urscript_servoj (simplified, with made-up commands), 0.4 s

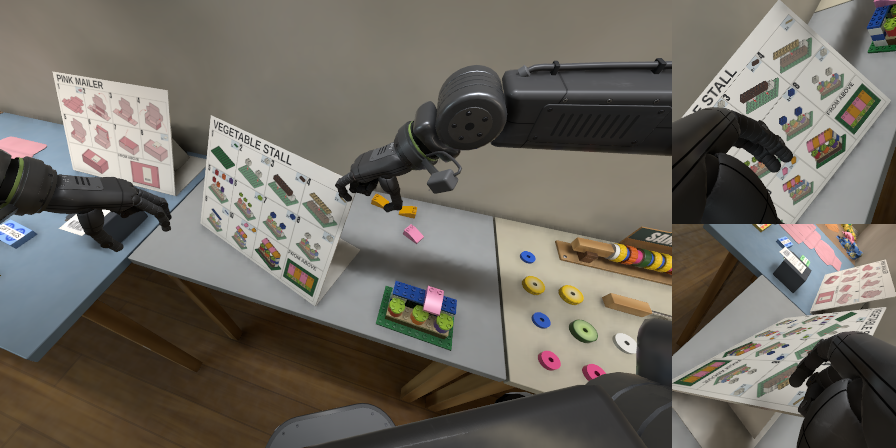R joints 123 58 -114 127 102 -47 6, 426 -118 267, 0 0 -100, 50 87 0, 36, tips 13 6 94, 12 73 95, 5 37 62, -8 34 55, -18 33 50. L joints 133 77 -125 122 114 -56 -21, 427 238 267, 0 0 -100, -50 87 0, 54, tips 12 -6 104, 20 -73 105, 6 -73 105, -8 -34 55, -18 -33 50. Torso joints 671. Base. Head -10 50. Camera 134 -13 587, 63 -11 -77, -17 -98 0
right: servoj([2.1468, 1.0185, -1.9983, 2.2186, 1.7865, -0.8138, 0.0962])
right: rq_move(141)
right: set_thumb([0.013, 0.006, 0.094])
right: set_index([0.012, 0.073, 0.095])
right: set_middle([0.005, 0.037, 0.062])
right: set_ring([-0.008, 0.034, 0.055])
right: set_little([-0.018, 0.033, 0.050])
left: servoj([2.3279, 1.3388, -2.1852, 2.1308, 1.9927, -0.9822, -0.3708])
left: rq_move(85)
left: set_thumb([0.012, -0.006, 0.104])
left: set_index([0.020, -0.073, 0.105])
left: set_middle([0.006, -0.073, 0.105])
left: set_ring([-0.008, -0.034, 0.055])
left: set_little([-0.018, -0.033, 0.050])
set_torso([0.671])
set_base([0.000, 0.000, 0.0000])
set_head([-0.1746, 0.8726])

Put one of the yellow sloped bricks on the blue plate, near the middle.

right: servoj([2.1477, 1.0205, -1.9982, 2.2201, 1.7860, -0.8138, 0.0961])
right: rq_move(142)
right: set_index([0.012, 0.072, 0.095])
left: servoj([2.3289, 1.3396, -2.1850, 2.1324, 1.9918, -0.9828, -0.3694])
left: rq_move(84)
set_base([0.013, 0.001, 0.0035])
